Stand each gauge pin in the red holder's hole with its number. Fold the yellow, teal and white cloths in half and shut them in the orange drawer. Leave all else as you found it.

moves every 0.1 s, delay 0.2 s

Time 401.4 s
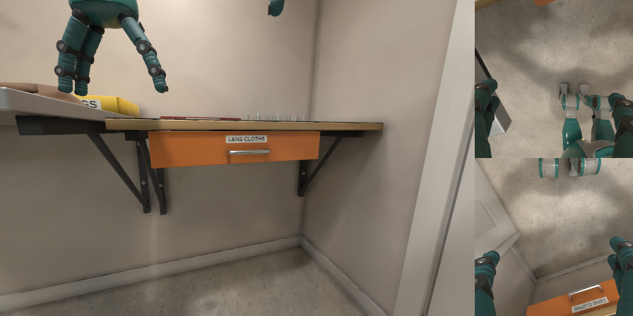C509 R525462294500600500400500509126t500425646i512574647m488574647e597422284 L449479318499600500599501490126t500575645i512426647m488426647e382433288 E505510

hold
R500499500 L500498500
R500495500e499501504 L500495500e500501502
R500490499e497500507 L500490499e500499504
R500486499e497496506 L500486499e500494503
R500482500e497491504 L500482500e501490502
R500478500501500500500e497488502 L500479500e501487501
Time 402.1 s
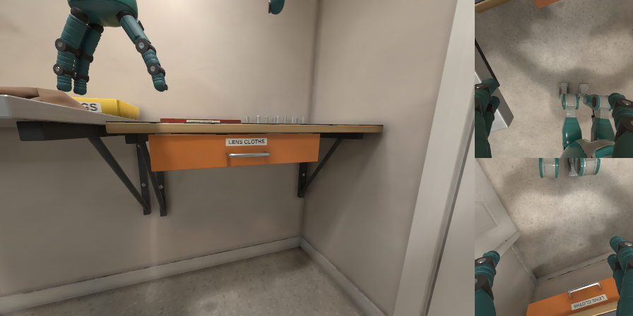C510 R526465293500600500400500508126t500425646i512574647m488574647e598429286 L449482316499600500600501491126t500575645i512426647m488426647e383440287 E505510

R500475500e496487502 L500475500501500500500e502486502
R500475500e495485502 L500474500e502486502
R500478500e497484501 L500478500e502484501
R500479500e497483500 L500479500e501483500
R500478500e498482499 L500479500e502483500
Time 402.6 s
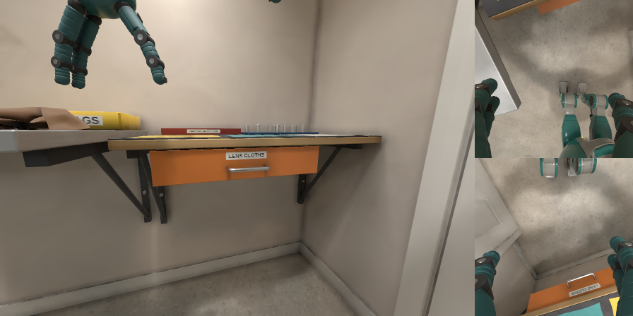C509 R525458298499600501400499508126t500425646i512574647m488574647e595428292 L449474321499600501600501491126t500575645i512426647m488426647e383438293 E505510

R500479500e498483499 L500479500e502483500
R500480500e498483499 L500480500e501483500
R500480500e498482499 L500479500e501482499
R500478499e498481498 L500478500e501481499
R500479499e498481498 L500478500e501482499
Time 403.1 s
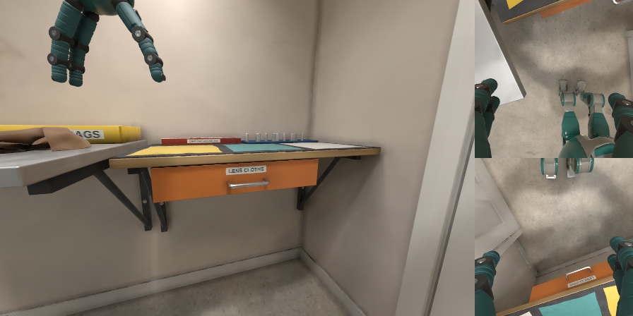C511 R528464292499600501400499507126t500425646i512574647m488574647e597435287 L452480315499600501600501492126t500575645i512426647m488426647e387445287 E505510

R500478500e498480498 L500478500e501482499
R500477500501500500500e498479497 L500478500e501480498
R500477500e498479496 L500477500501500500500e501479497
R500479499e499480496 L500479499e501480497
R500480499e499479495 L500479499e501479496
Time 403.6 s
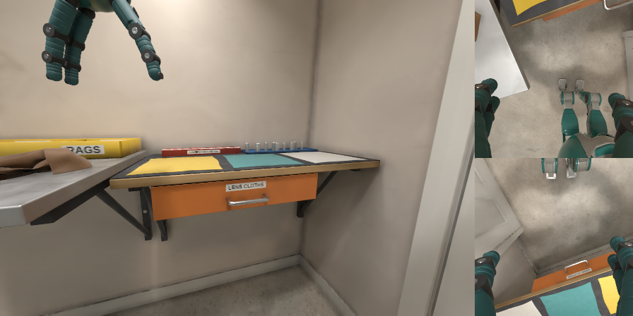C510 R527461295499600502400499508126t500425646i512574647m488574647e595435288 L451477318499600502600501491126t500575645i512426647m488426647e387445289 E505510

R500478499e499477494 L500477500e501478496
R500477499e498477493 L500476500e502477495
R500478499501500500500e498478492 L500478499e501478494
R500482500e499482493 L500483499e501482494
R500485500e498484493 L500485500e502485495
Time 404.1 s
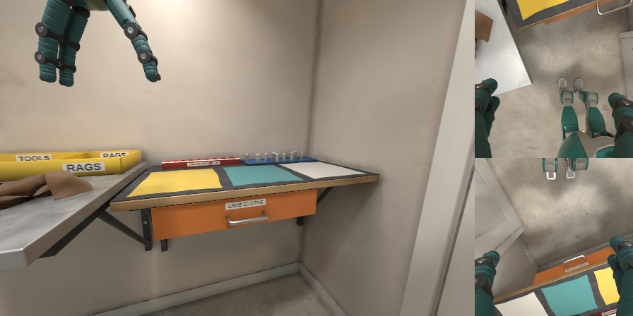C510 R527462289499600502400499507126t500425646i512574647m488574647e594436281 L450478313499600502600501492126t500575645i512426647m488426647e387447282 E505510

R500481500e498481490 L500481500e502481493
R500481500e498480488 L500481500e503480491
R500485500e498483488 L500485500e504482491
R500488501499500500500e497486487 L500489501e504485490
R501493502e497492488 L500494501499500500500e505490491
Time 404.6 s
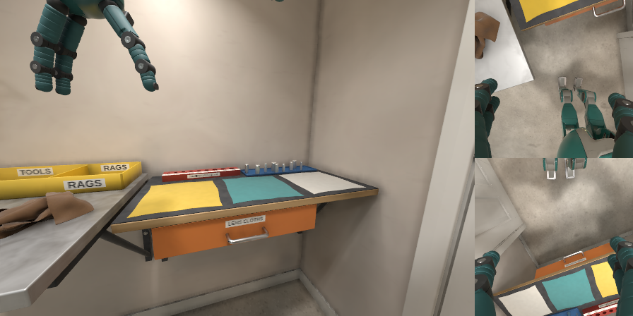C509 R531468285500600503400499508126t500425646i512574647m488574647e598442271 L454484308499600502600501491126t500575645i512426647m488426647e392452274 E505510

R501498503499500500500e497498494 L500498502499500500500e505496496
R500503503e498504501 L500504502498500500500e503503501
R500503502499500500500 Le501505503
hold
hold
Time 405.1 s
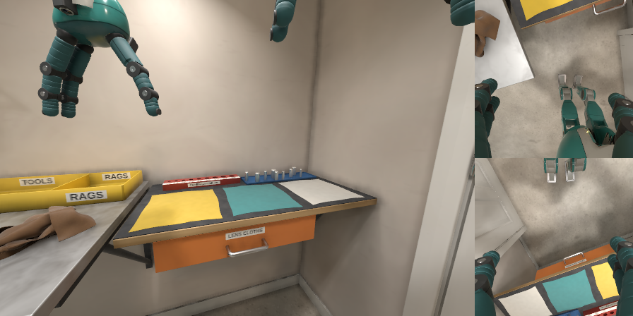C510 R526474292500600500400500509126t500425646i512574647m488574647e592447271 L450491315499600499599501490126t500575645i512426647m488426647e390456278 E505510

hold
E499504
E493521
E485545
E480560
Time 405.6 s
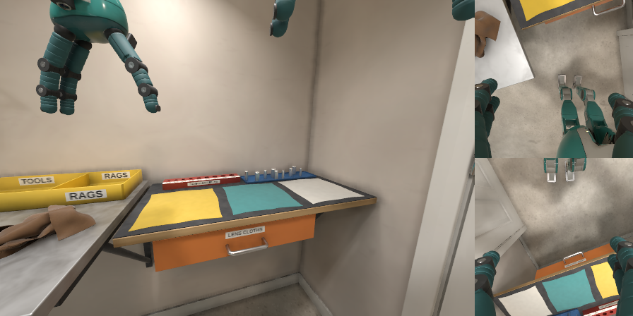C510 R526473291499600500400499509126t500425646i512574647m488574647e591446271 L450490315499600500599501490126t500575645i512426647m488426647e390456278 E505510

E483554
hold
hold
hold
L500499500
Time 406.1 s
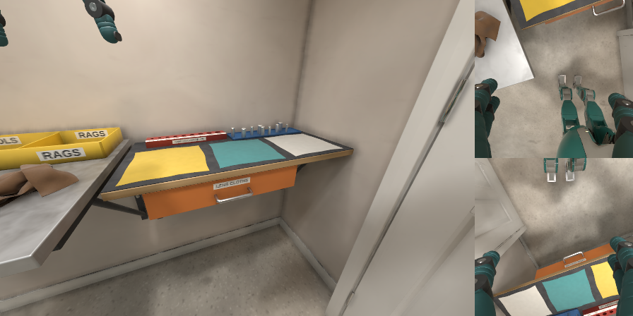C524 R517464290499600500400499501126t500425646i512574647m488574647e584437275 L440481307499600500600501498126t500575645i512426647m488426647e383447266 E500524

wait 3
B501500502
B506499510
B512497521
B519495533
B526493543
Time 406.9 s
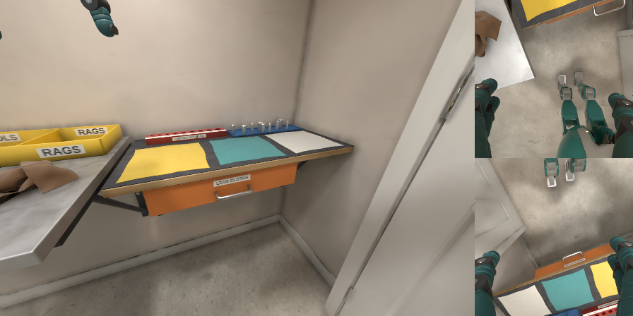C525 R517464291499600500400499500126t500425646i512574647m488574647e584437277 L439480307499600500600501499126t500575645i512426647m488426647e383447265 E500525

B532493553
B536492561
B540492567
B542491572
B544491575
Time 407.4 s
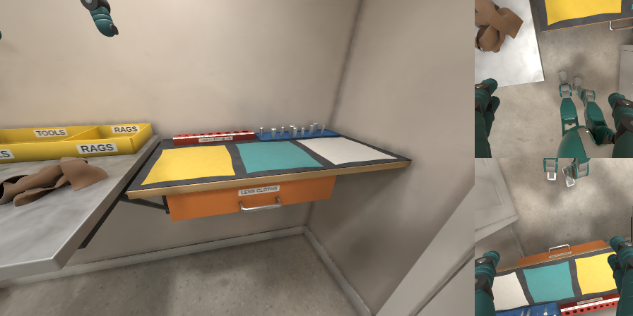C524 R521467294499600500400499497126t500425646i512574647m488574647e588441282 L442484309499600500600501502126t500575645i512426647m488426647e387450265 E500525

B545491576
B544491575
B542492573
B540492568
B537492562
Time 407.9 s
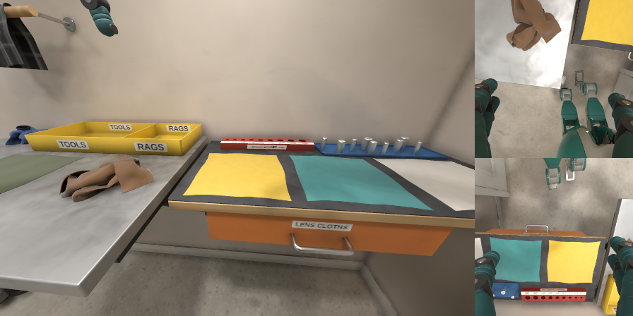C525 R518465292499600500400499496126t500425646i512574647m488574647e585439280 L439482306499600500600501503126t500575645i512426647m488426647e384448262 E500525

B532493554
B526494545
B520495534
B513497523
B506498512
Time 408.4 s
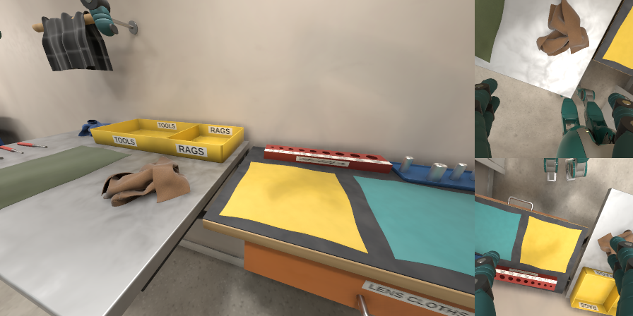C525 R521469294499600500400499498126t500425646i512574647m488574647e588442280 L443486309499600500600501501126t500575645i512426647m488426647e387451265 E500525

hold
hold
hold
hold
hold
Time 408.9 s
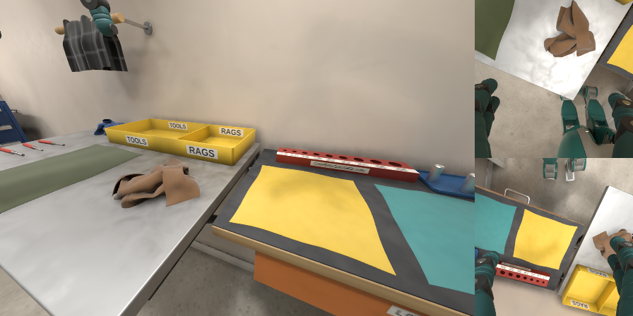C524 R522468289499600500400499500126t500425646i512574647m488574647e589441275 L444484306499600500600501499126t500575645i512426647m488426647e388451265 E500525

B503498500
B510492500
B520484500
B529477500
B535472499
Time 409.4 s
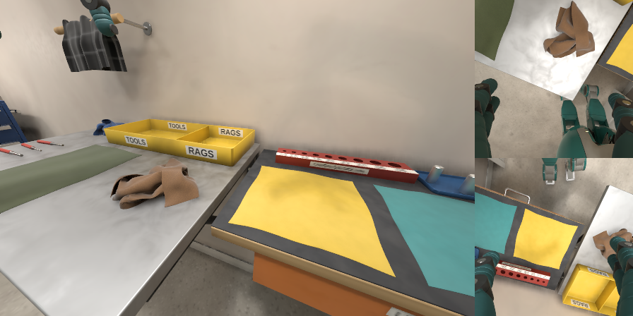C524 R523467290500600501400500500126t500425646i512574647m488574647e590441276 L445484307500600500600500499126t500575645i512426647m488426647e389451266 E500525

B538469499
B539469500
B536471500
B530476500
B522482500
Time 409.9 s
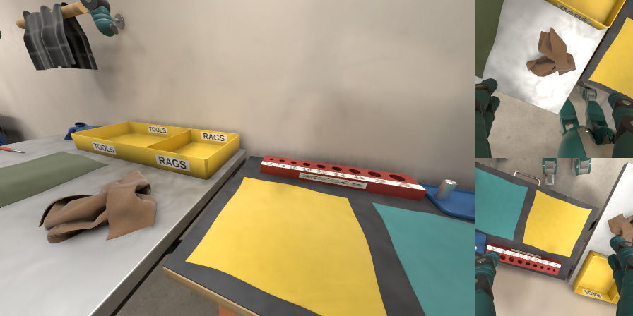C525 R524471291499600500400499500126t500425646i512574647m488574647e590445276 L446488307499600500600501499126t500575645i512426647m488426647e389454265 E500525

B513490500
hold
hold
hold
hold
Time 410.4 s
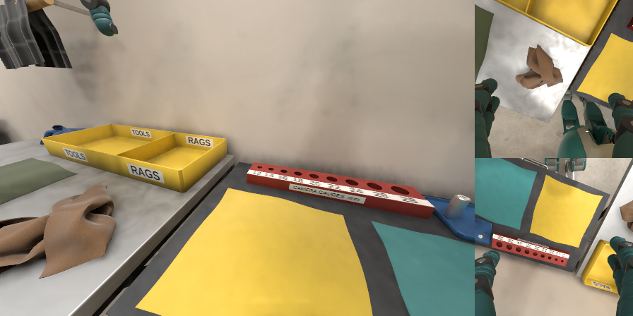C525 R521468290499600500400499500126t500425646i512574647m488574647e588441275 L443485307499600500600501499126t500575645i512426647m488426647e387451264 E500525

hold
hold
hold
hold
R500500500 E494500
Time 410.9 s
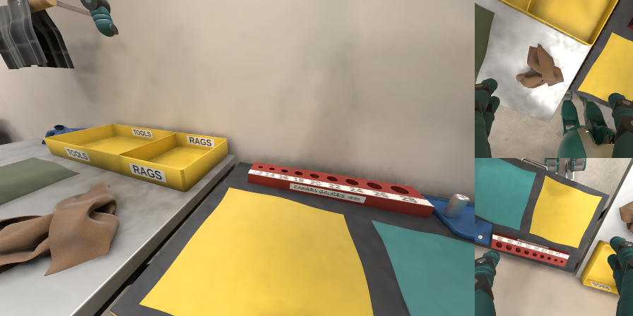C525 R520470286499600500400499500126t500425646i512574647m488574647e586443272 L441486303499600500600501499126t500575645i512426647m488426647e385453260 E500525

E474500
E442500
E409500
E385500
E376500
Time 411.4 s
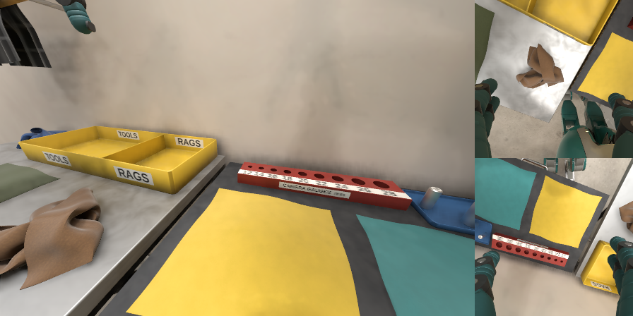C525 R516470287499600500400499494126t500425646i512574647m488574647e583443277 L437486299499600500600501505126t500575645i512426647m488426647e383452254 E494525

E384500
E409500
E444500
hold
hold
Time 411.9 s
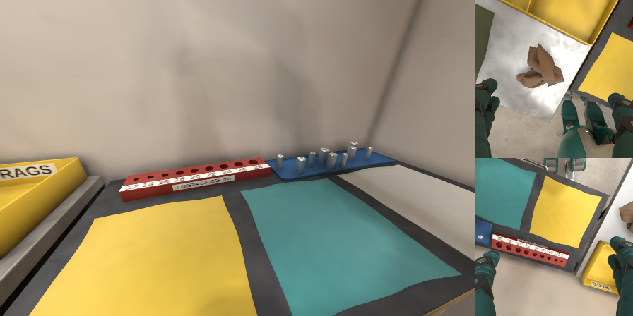C525 R478467290499600500422499438126t500425646i512574647m488574647e539440320 L406484255500600499579501561126t500575645i512426647m488426647e388450187 E460525

hold
hold
hold
hold
R506502505t500504500i500496500m500496500e510497503
R512505511500501500500t500512500i500488500m500488500e522493506
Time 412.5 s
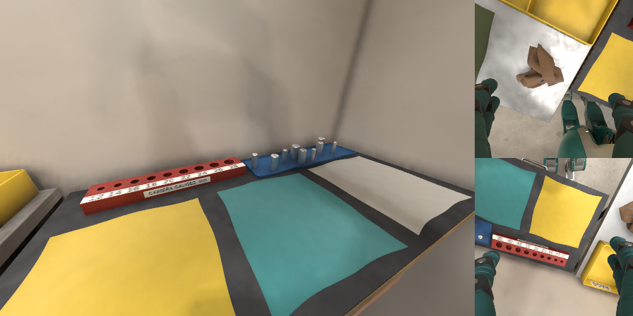C525 R471467287499600500430499429126t500425646i512574647m488574647e528441324 L404484243500600499571501571126t500575645i512426647m488426647e395450173 E454525

R518508517e532491507
R522510522500502500500t500510499i500489499m500489499e539491507
R526512526500502500500t500507499i500490499m500490499e546489505
R529514529500502500500t500506500i500489500m500489500e547494504
R530514529500502500500t500506500i500495500m500495500e544503504
